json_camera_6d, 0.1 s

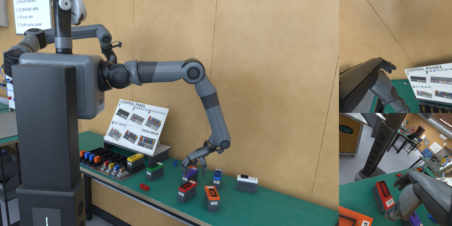R 117 287 1246, -7 97 23, -99 -8 6, 67, tips 17 4 124, 27 88 125, 6 88 125, -13 40 67. L -350 -262 1596, -4 97 24, -4 24 -97, 96, tips 17 13 122, 29 -106 123, 6 -107 125, -18 -107 121. Base. Camera 694, 4 -97 -24
{"right": {"position": [0.117, 0.287, 1.246], "rotation": [-0.077, 0.228, -0.970, -0.995, -0.084, 0.060], "gripper": 0.067, "thumb": [0.017, 0.004, 0.124], "index": [0.027, 0.088, 0.125], "middle": [0.006, 0.088, 0.125], "ring": [-0.013, 0.040, 0.067]}, "left": {"position": [-0.350, -0.262, 1.596], "rotation": [0.998, 0.052, -0.024, -0.036, 0.237, -0.971], "gripper": 0.096, "thumb": [0.017, 0.013, 0.122], "index": [0.029, -0.106, 0.123], "middle": [0.006, -0.107, 0.125], "ring": [-0.018, -0.107, 0.121]}, "base": [0.000, 0.000, 0.000]}

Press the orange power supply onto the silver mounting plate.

{"right": {"position": [0.161, 0.303, 1.212], "rotation": [0.001, 0.233, -0.972, -0.998, -0.054, -0.014], "gripper": 0.068, "thumb": [0.017, 0.004, 0.124], "index": [0.027, 0.089, 0.125], "middle": [0.006, 0.089, 0.125], "ring": [-0.013, 0.040, 0.067]}, "left": {"position": [-0.350, -0.262, 1.595], "rotation": [0.998, 0.052, -0.024, -0.036, 0.237, -0.971], "gripper": 0.096, "thumb": [0.017, 0.013, 0.122], "index": [0.029, -0.106, 0.123], "middle": [0.006, -0.107, 0.125], "ring": [-0.018, -0.107, 0.121]}, "base": [0.000, 0.000, 0.000]}
